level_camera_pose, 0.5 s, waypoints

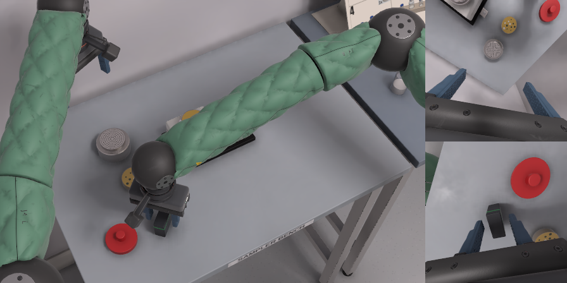R -94 1090 551, 0 100 0, -96 0 28, 48. L -252 901 756, 0 100 0, -60 0 -80, 110. Camera 1135, 1 83 56, 100 -1 0
R477773388500600500404500528048 L437725439500600500440500420110

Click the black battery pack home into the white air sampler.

R477772388500600500404500527000
